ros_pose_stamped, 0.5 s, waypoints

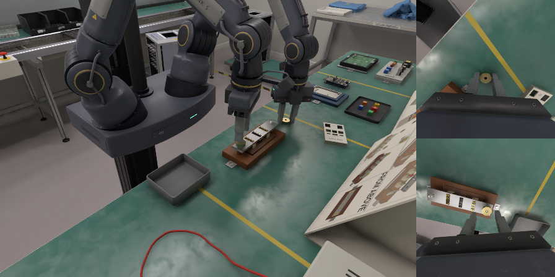R 435 -20 89, 0 0 -100, 35 -94 0, 42. L 438 218 16, -1 0 -100, 70 71 -1, 27. Base. Camera 741 -479 461, -55 60 -59, 74 68 0
right_pose: {position: {x: 0.4348, y: -0.0202, z: 0.0888}, orientation: {x: -0.984, y: -0.176, z: 0.000, w: 0.000}}
right_gripper: {position: 0.0418}
left_pose: {position: {x: 0.4376, y: 0.2178, z: 0.0161}, orientation: {x: -0.379, y: -0.926, z: 0.002, w: 0.003}}
left_gripper: {position: 0.0271}
base: {forward: 0.0000, left: 0.0000, turn_left: 0.000}

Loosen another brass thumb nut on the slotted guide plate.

right_pose: {position: {x: 0.4353, y: -0.0225, z: 0.0782}, orientation: {x: -0.984, y: -0.176, z: 0.000, w: 0.000}}
left_pose: {position: {x: 0.4371, y: 0.2173, z: 0.0204}, orientation: {x: -0.378, y: -0.926, z: 0.002, w: 0.003}}
left_gripper: {position: 0.0418}
base: {forward: 0.0001, left: -0.0001, turn_left: 0.000}
